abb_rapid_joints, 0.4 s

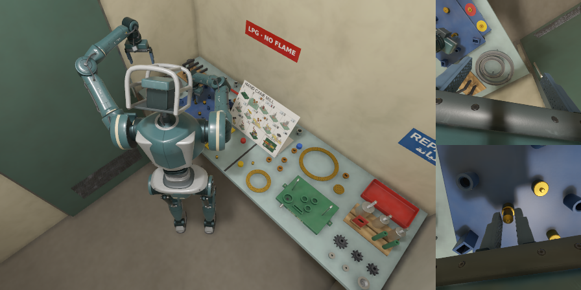R joints 89 2 -119 50 -72 67 71, 572 -36 918, 1 0 -100, -44 -90 -1, 21. L joints 135 31 -120 74 -54 98 -145, 503 221 1286, 0 0 -100, 0 100 0, 110. Torso joints 478. Base. Camera -629 -253 2153, 56 3 -83, 3 -100 -2
T_ROB_R: MoveAbsJ [88.8,1.8,-119.1,50.4,-71.7,66.6,71.2], vmax, fine, tool0;
T_ROB_R: g_MoveTo 21.0;
T_ROB_L: MoveAbsJ [134.9,31.4,-119.6,73.6,-53.7,98.1,-145.2], vmax, fine, tool0;
T_ROB_L: g_MoveTo 110.0;
Set_torso [478.0];
Set_base [0.0,0.0,0.0];

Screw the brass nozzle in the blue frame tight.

T_ROB_R: MoveAbsJ [87.2,3.0,-115.1,51.1,-75.8,67.8,17.4], vmax, fine, tool0;
